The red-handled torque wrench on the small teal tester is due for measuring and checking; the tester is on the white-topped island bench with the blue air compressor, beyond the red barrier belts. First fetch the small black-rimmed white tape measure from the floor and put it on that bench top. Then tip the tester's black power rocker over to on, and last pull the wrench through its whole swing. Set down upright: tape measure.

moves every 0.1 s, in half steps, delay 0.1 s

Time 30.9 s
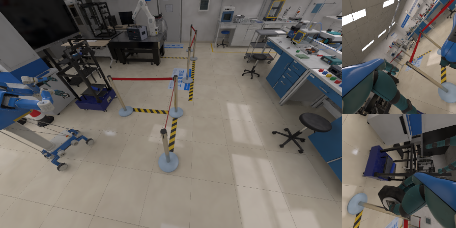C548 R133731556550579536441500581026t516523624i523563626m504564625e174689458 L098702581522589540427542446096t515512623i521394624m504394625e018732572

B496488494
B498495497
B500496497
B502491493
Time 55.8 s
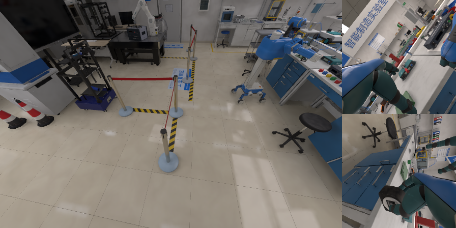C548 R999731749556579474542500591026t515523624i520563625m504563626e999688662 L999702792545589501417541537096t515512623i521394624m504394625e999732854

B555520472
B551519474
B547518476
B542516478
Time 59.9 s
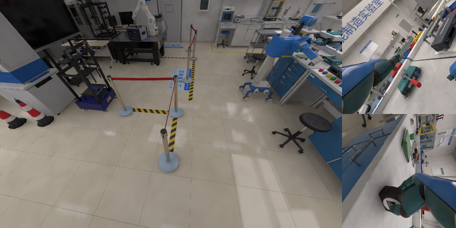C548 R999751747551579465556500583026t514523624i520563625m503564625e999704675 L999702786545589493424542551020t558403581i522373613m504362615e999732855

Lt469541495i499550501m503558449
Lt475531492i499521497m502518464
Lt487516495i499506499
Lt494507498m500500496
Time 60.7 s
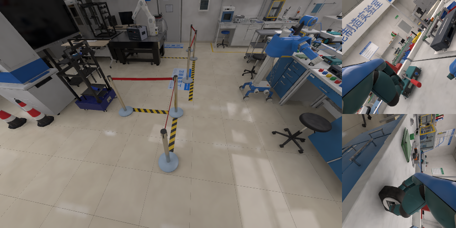C548 R999751747551579465556500583027t514522625i521564626m503564625e999704675 L999703787546589494427541554000t521455580i517451625m506456574e999732858

Rt500496500i500505500m500505500 L556534532521532491500
Rt500487499i500518500m500516500 L554534529521532491500
R498494501t501479499i501524500m500522500 L552534529521532491500
R498470501t501486500m501519500 L552534531522532489500
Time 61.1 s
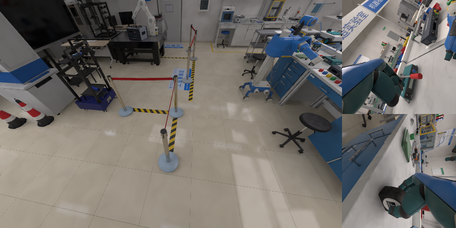C548 R999751747551579465556500583041t514515625i520572626m503571626e999704675 L999710792550587497443535575000t521456580i517452625m506456574e999731872

R499444502t501495500 L554532531522532489500
R499430502 L554534531521532491500
R501430504499498504500 L552534529519530491500
R514426510494498513500t500501500 L552534529519530491500
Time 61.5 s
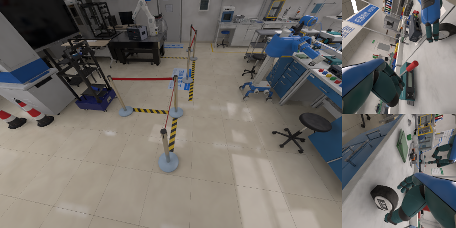C548 R999742747551579465556500583073t515502624i521590626m504590626e999699674 L999718798555583499465525590000t521456580i517452625m506456574e999727884

R524424517488496522500 L553534527521532491500
R531426523486494527500 L556538523522532489500
R534430526485492531500 L560546514520532489500
R532432527485492531500 L562558492516530488500
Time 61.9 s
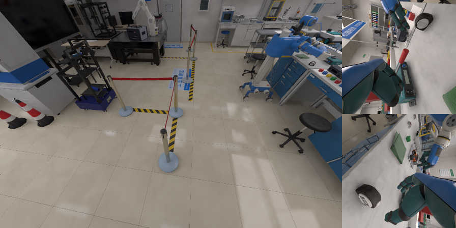C548 R999728749541582461553513584072t515503624i521590626m504590626e999689677 L999726803561580498487512598000t521456580i517452625m506456574e999721891

R528438526486494529500 L564566470512528485500
R517460515490496520500 L564574455509528482500
R505484505 L560568456507524483500
L536542468505516489500
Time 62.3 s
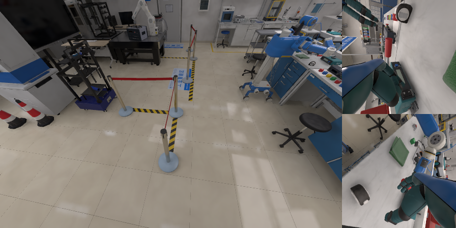C548 R999716754527585455544531584072t515503624i521590626m504590626e999681686 L999740799567574492509503600000t521456580i517452625m506456574e999719885

L510512486
hold
L496498501
hold
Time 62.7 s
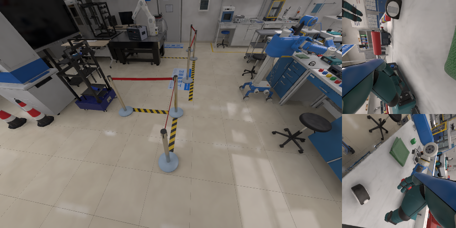C548 R999716754526585455544531584072t515503624i521590626m504590626e999680686 L999745795570571489516500599000t521456580i517452625m506456574e999719880

L498498499
hold
L496496499
hold
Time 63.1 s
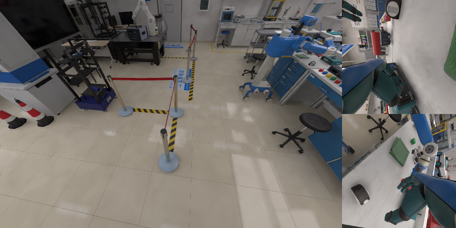C548 R999716754526585455544531584072t515503624i521590626m504590626e999680686 L999745795570571489516500599000t521456580i517452625m506456574e999719880

hold
hold
L511504499
L523512498
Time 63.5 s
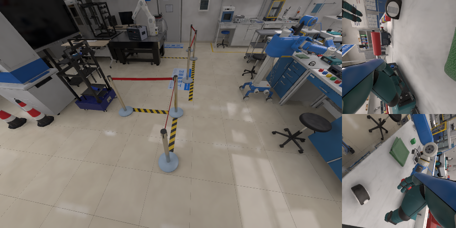C548 R999716754526585455544531584072t515503624i521590626m504590626e999680686 L999745794570571489516500599000t521456580i517452625m506456574e999719880

L532514498
L532514496
L532514496500500500500
L530514498
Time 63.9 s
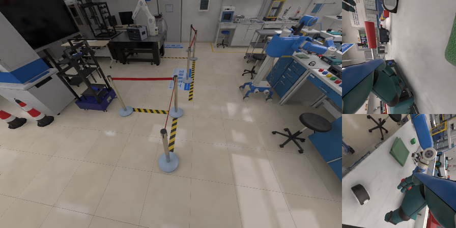C548 R999716754526585455544531584072t515503624i521590626m504590626e999680686 L999749794570571489516500599000t521456580i517452625m506456574e999718876

L525506499
L519500499
L518498496
L517496498
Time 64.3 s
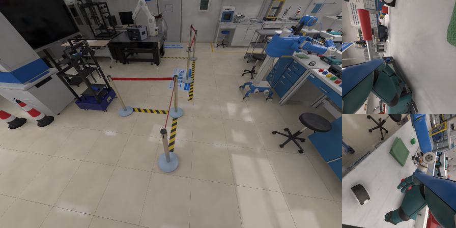C548 R999716754526585455544531584072t515503624i521590626m504590626e999680686 L999751793570571489516500599000t521456580i517452625m506456574e999717871

L511496499
L501494502
L479488507
R505500505 L455478513498498499500i499498501
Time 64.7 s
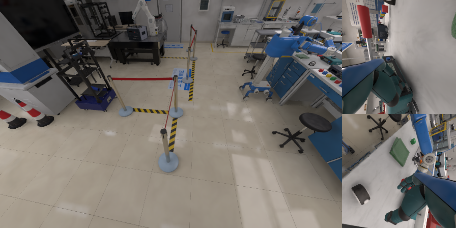C548 R999716754526585455544531584072t515503624i521590626m504590626e999680686 L999751793570571489516500599000t521456580i517453624m506456574e999716869

R524502525 L437466526497494503500i500499500
R545502547 L433450542494488509500
R560506562 L439440558491482512500
R565508565 L444434568490478514500i500498501
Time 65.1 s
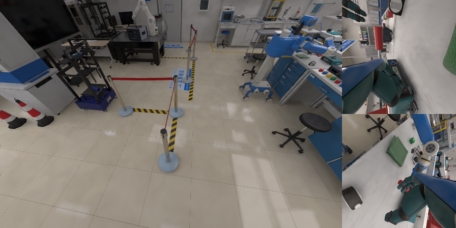C548 R999717758526585455544531584072t515503624i521590626m504590626e999681690 L999745797569572491511502599000t521456580i518454624m506456574e999718881

R564508563 L448432571488478515500i500498501
R561508558 L446430570488476515500e468496558
R552518545 L444430570488476515500
R541528532 L444428568490476516500
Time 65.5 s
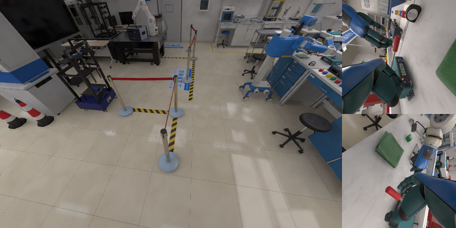C548 R999720772525585455544532584072t515503624i521590626m504590626e999683704 L999730813561579495492512599000t521456580i518452624m506456574e999718895

R526540511 L446430568490476516500
R514546493 L450434563490478514500
R506548485 L467456539494486509500
R504544485 L486480515
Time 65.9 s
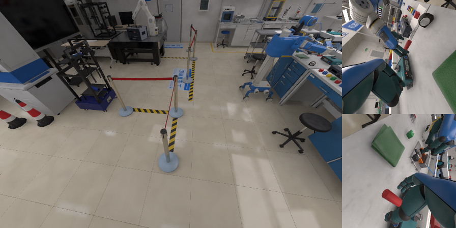C548 R999729774526585454544531584072t515503624i521590626m504590626e999687710 L999717827554584498476518595000t521456580i518452625m506456574e999714906

R503528488
hold
hold
R496496501 L496496499
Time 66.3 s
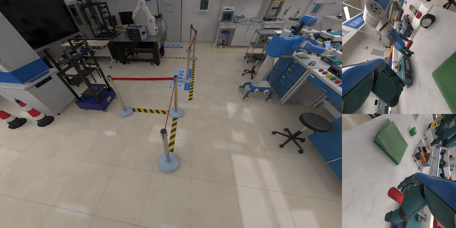C548 R999734773526585455544531584072t515503624i521590626m504590626e999690709 L999716828553585498474518595000t521456580i518452625m506456574e999714908

hold
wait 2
R497496497
hold
hold
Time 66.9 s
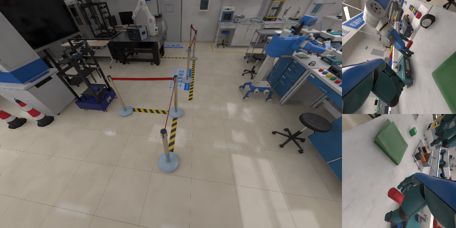C548 R999734773526585455544531584072t515503624i521590626m504590626e999690709 L999716828553585498474518595000t521456580i518452625m506456574e999714908

hold
Rt500512500i500489500m500488500
hold
Rt500511500i500490500m500488500
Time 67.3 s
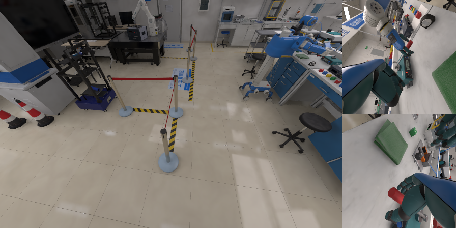C548 R999734773526585455544531584060t515509624i521584626m504584626e999690709 L999716828553585498475518595000t521456580i518452625m506456574e999714908

Rt500510500i500488500m500487500
Rt500510500i500488500m500487500
Rt500509500i500487500m500487500
Rt500510500i500493500m500494500
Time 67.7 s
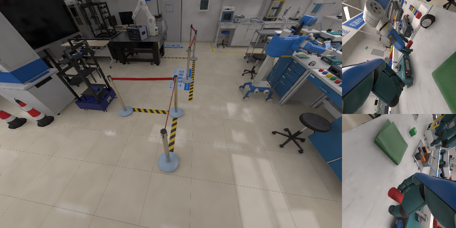C548 R999734773526585455544531584032t515522624i521570626m504568626e999690709 L999716828553585498475518595000t521456580i518452625m506456574e999714908

Rt500509500i500493500m500500499
Rt500504499i500496499m500497498
Rt501510496i500491496m500493497
Rt501511495i499492496m500492497
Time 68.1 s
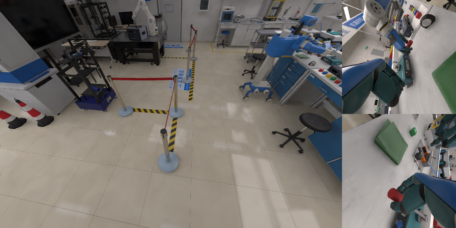C548 R999734773526585455544531584018t515530624i521561625m504566626e999690709 L999716828553585498475518595000t521456580i518452625m506456574e999714908

Rt501508497i500496498
R496494493499498498500t501509497i500495499m500491497
R493494479499494498500t501511496i500494498m500490496e491492481
R491494462501488498500t502514495i499492497m500489496
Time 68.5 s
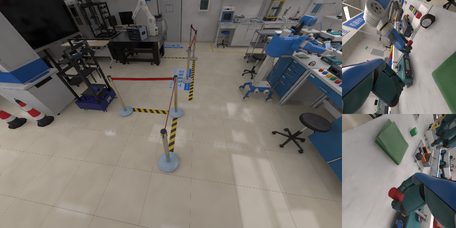C548 R999734772527585455543532585011t516534622i521556623m504565625e999690709 L999716828553585498475518595000t521456580i518452625m506456574e999714908

R493494448501484498500t502516494i499491496m500488495 L497496497500500500500
R494494438500482500500
R497490433501480498500t501512496i499487495m501484494
R502486432501480498500t501508498
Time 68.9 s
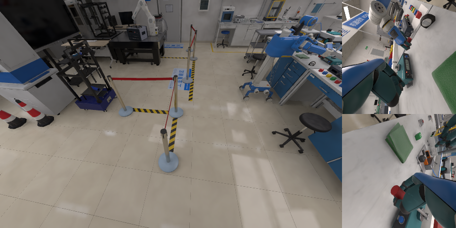C548 R999735762532585458532532589001t516542619i521555622m504562625e999689701 L999717828553585498474518595000t521456580i518452625m506456574e999714908

R506486431501480498500t501507498i500488496m501487495
R508484432501482498500t501504499i501491498m500490497
R512484433501484496500t500499501i500494499m499492498
R513486437501486496500t500498501i499496499m499494498
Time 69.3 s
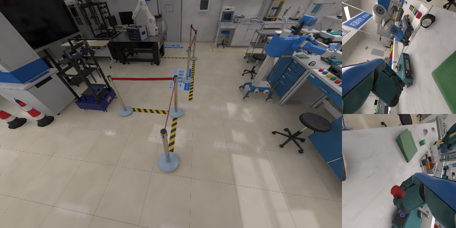C548 R999735752538585463518532593000t516542620i522555624m505560626e999689694 L999717828553585498474518595000t521456580i518452625m506456574e999714908

R513486443502488499500t500496502i499497500m500494498
R514486450502490499500t500494502i500498500m500494498 L495496495
R514488454501494498500t499492503i500503500m500499498
R512488464501498496500
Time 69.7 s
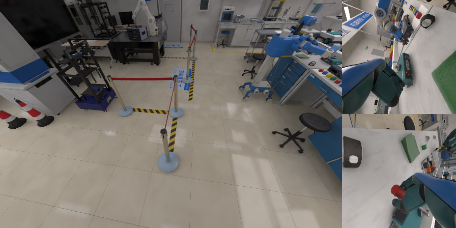C548 R999735745541585468509532594011t515537623i522562626m505565627e999689692 L999716828553585498475518595000t521456580i518452625m506456574e999714908

R510490470m499494497
R506492485502506499500i498493499m499490497
R499492504502512499500i498490498m499487496
R493492525501518498500i498489498m499486496
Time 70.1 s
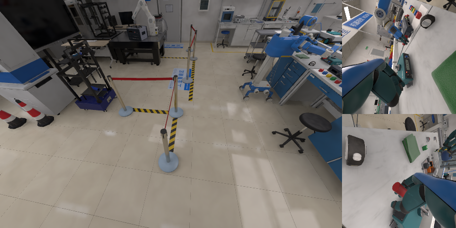C548 R999735744541585468508532594022t515532624i522569626m505570627e999689691 L999716828553585498474518595000t521456580i518452625m506456574e999714908

R489490541501526498500i499488498m499485496
R488490553502528499500i499489498m499485496
R490488561503528497500i499490497m500486495
R493488564503528497500e533492538
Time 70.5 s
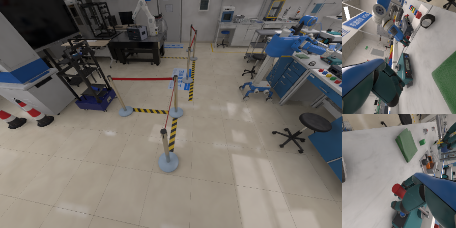C548 R999735755536585461523532592015t515532624i521562626m504563626e999689695 L999717828553585498474518595000t521456580i518452625m506456574e999714908

R495486565503528497500m500489495e536496545
R496486559503524497500i500495499m500490496e535496547
R499484549503520497500i500497500e530498543
R500484539503514497500m500492497e522502535
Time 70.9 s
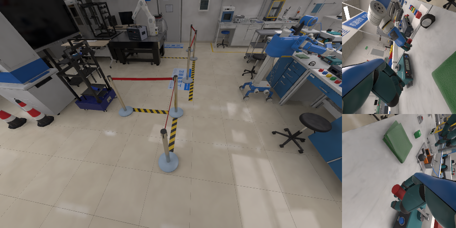C548 R999736767529585455539532586010t515532624i520557624m504559625e999689703 L999717828553585498474518595000t521456580i518452625m506456574e999714908

R498484529503508497500i500499500m500494497e514504525
R497484518503504497500i500501500e510496515
Rm501496497e506494508
Ri501504501m501497497
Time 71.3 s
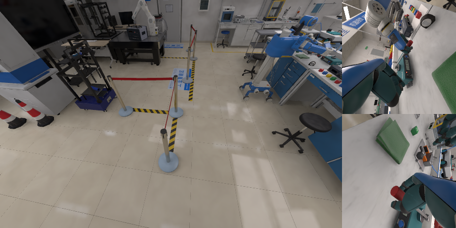C548 R999736772526585454544532584010t515532624i520557624m503558625e999689708 L999717828553585498474518595000t521456580i518452625m506456574e999714908

Ri501504501
R496486507501500498500m500497497
hold
Rm500497497
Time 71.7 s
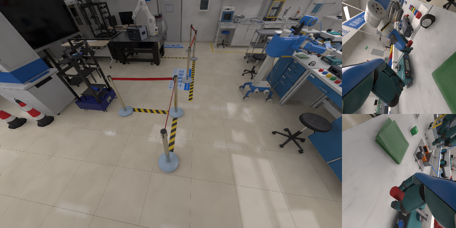C548 R999735772526585454544532584013t515532624i521561625m504560625e999689708 L999716828553585498474518595000t521456580i518452625m506456574e999714908

Rt500494500i500506500m500502498
R495488503t500482500i500518500m500513498
Rt501472500i499525501m500529498
Rt501474500i500526500m500529498
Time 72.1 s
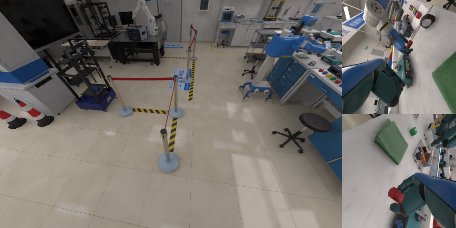C548 R999734773527585454544531584035t515521625i521573626m504570624e999688709 L999716828553585498474518595000t521456580i518452625m506456574e999714908

Rm500522500
Rm500508501
Rm500501502
hold
